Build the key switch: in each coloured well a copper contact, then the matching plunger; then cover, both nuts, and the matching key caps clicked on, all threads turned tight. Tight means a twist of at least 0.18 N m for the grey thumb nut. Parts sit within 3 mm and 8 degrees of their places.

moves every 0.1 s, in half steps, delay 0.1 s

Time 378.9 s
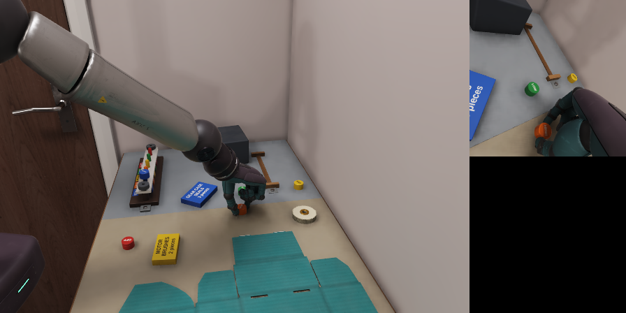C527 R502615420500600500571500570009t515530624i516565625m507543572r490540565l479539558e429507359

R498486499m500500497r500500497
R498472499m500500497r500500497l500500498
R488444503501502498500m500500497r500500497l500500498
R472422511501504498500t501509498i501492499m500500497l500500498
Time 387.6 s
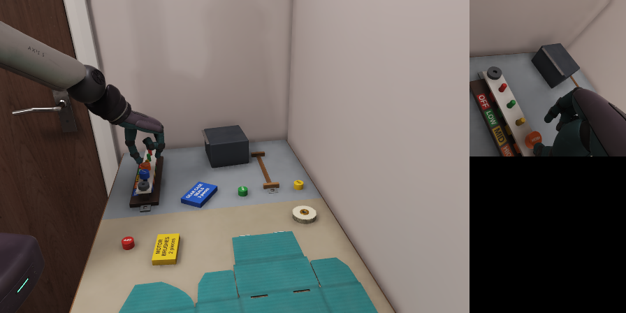C527 R446596451500600500580500560020t515523624i515571626m506544574r490540566l478539559e387494371

R511514505
R504518502
R501518498
R498520495
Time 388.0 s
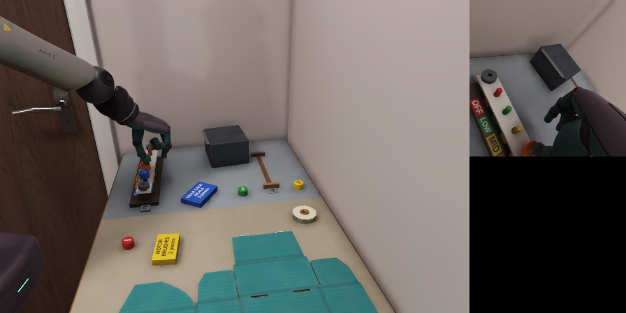C527 R449598453500600500580500561020t515523624i515571626m506544574r490540566l478539559e388495374

R498520495498500499500
hold
Rt501500501
hold
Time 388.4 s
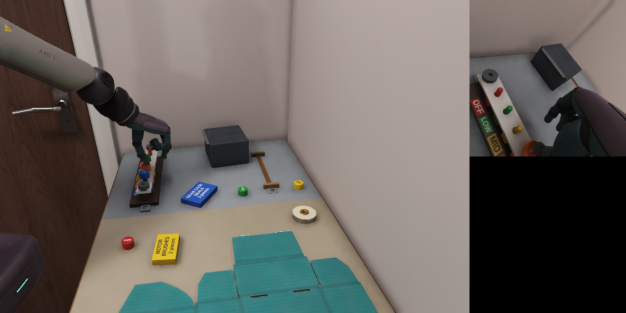C527 R449599453499600500580500561019t514524624i515571626m506544574r490540566l478539559e389495374

hold
R500502496t501498501i499501500
R504488495
R522468491502498496500t501497501i500501500
R545452484502496496500
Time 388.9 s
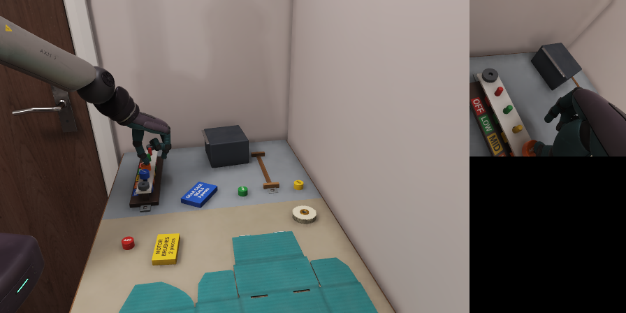C527 R449598453499600499580501561019t515524624i515572626m506544574r490540566l478539559e389495374

R578448476501494498500
R606458469500494500500t500500499
R627474466500494500500
R636488463502492501500
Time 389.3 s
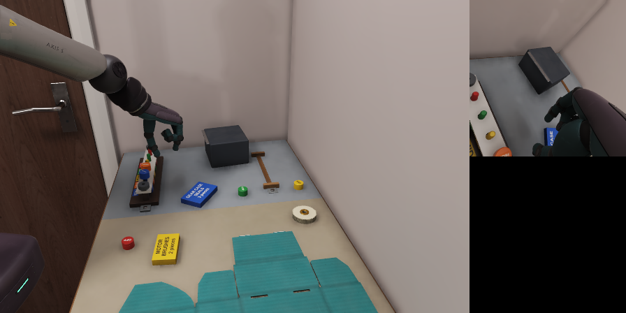C527 R459591450500600499578500563021t516522625i515572626m506544574r490540566l478539559e393495370

R638502463503492499500
R636514462501492498500
R631530463501492498500
R623546466501492498500
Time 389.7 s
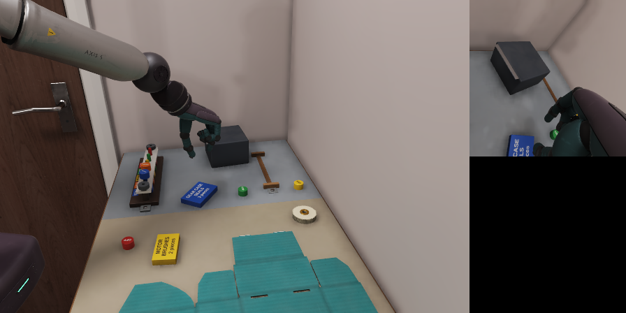C527 R482591445500600500575500566021t516522624i515572626m506544574r490540566l478539559e406498370

R605562471
R580572477500494500500
R550568484
R527556491501496498500
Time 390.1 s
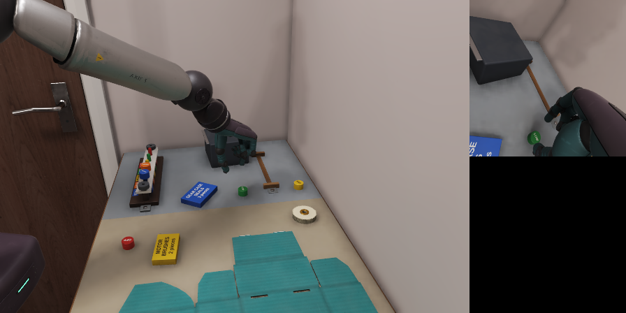C527 R500600440500600500573500569021t516522624i515573626m506544574r490540566l478539559e422505370

R509536495
R502518496
hold
hold
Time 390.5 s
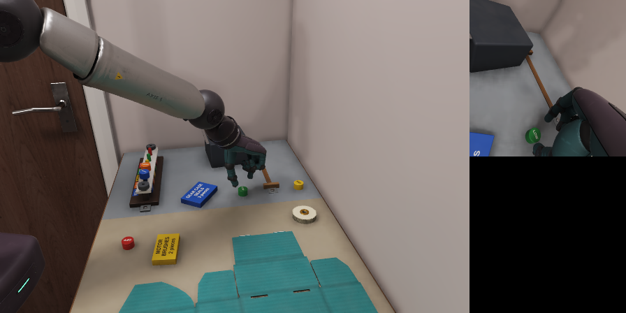C527 R504607439500600500571500570021t516522624i515573626m506544574r490540566l478539559e428509370

hold
R498512499
R498524499
R498530499
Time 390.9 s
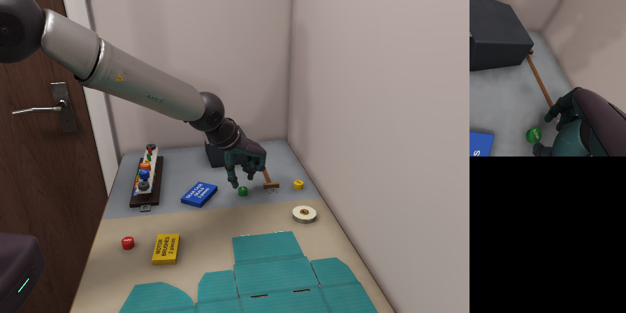C527 R504609439501600500571500570021t516522624i515573626m506544574r490540566l478539559e428509370

R496528498
R496524498
R496522498
hold
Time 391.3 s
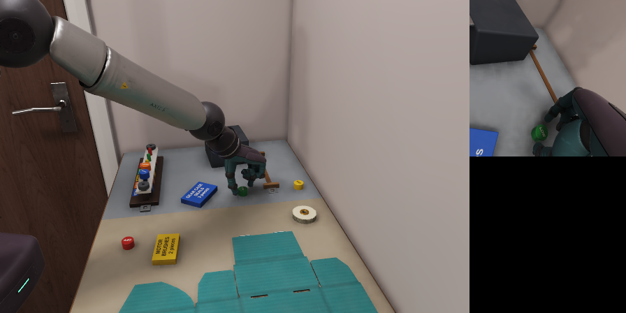C527 R504614439501600500571500570021t516522624i515573626m506544574r490540566l478539559e430511371

R498508499
hold
hold
hold
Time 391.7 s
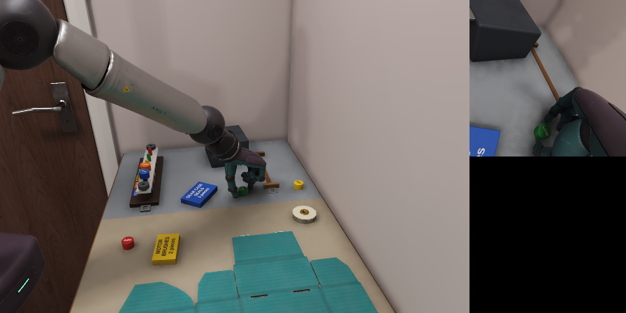C527 R504615439501600500571500570021t516522624i515573626m506544574r490540566l478539559e431511371

Rt500504500i500495500
hold
Ri500495500
Rt500503500i500495500
Rt499503500i500495500
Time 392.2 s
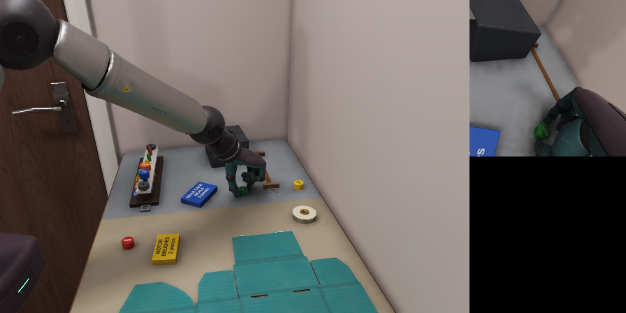C527 R504615439501600500571500570015t516526624i515567626m506544574r490540566l478539559e431511372

Ri500494500
Rt499503500i500494500
Rt500502500i500496499
Rt501507499i501493498m500500498r500500498l501500499
